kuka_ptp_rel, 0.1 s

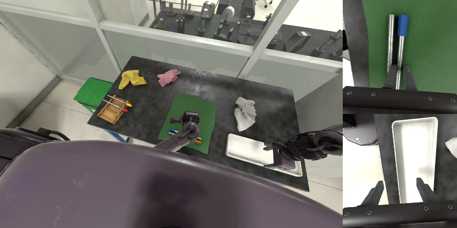R joints -49 110 7 116 -45 -6 36, 329 -388 933, 0 0 -100, 100 -4 0, 71. L joints 2 -7 -40 79 47 -84 80, 389 -4 816, 0 0 -100, 100 -6 0, 14. Torso joints 867. Base. Head 15 62. Camera 116 13 1558, 45 12 -88, 26 -97 0

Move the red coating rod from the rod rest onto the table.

L: PTP_REL {A1 0.07, A2 0.15, A3 -0.22, A4 0.22, A5 0.17, A6 -0.26, A7 0.03}
